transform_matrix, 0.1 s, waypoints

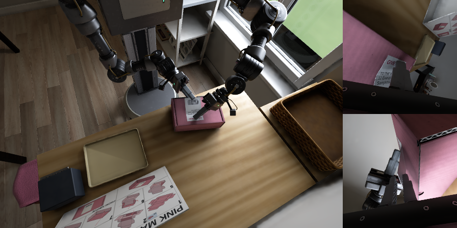R 494 64 101, 97 21 -12, -13 4 -99, 13. L 584 43 88, 9 -77 -64, 7 -63 77, 0. Base. Camera 796 -209 720, -38 22 -90, 42 91 4
right matrix: 0.199 -0.131 0.971 0.494 -0.978 0.040 0.205 0.064 -0.066 -0.991 -0.120 0.101; gripper: 0.013
left matrix: 0.994 0.070 0.085 0.584 0.110 -0.633 -0.766 0.043 0.001 0.771 -0.637 0.088; gripper: 0.000
base: 0.000 0.000 0.000

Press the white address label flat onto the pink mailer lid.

right matrix: 0.199 -0.128 0.972 0.470 -0.978 0.039 0.206 0.058 -0.065 -0.991 -0.117 0.104
left matrix: 0.994 0.071 0.088 0.585 0.113 -0.644 -0.757 0.043 0.003 0.762 -0.648 0.084
base: 0.000 0.000 0.001
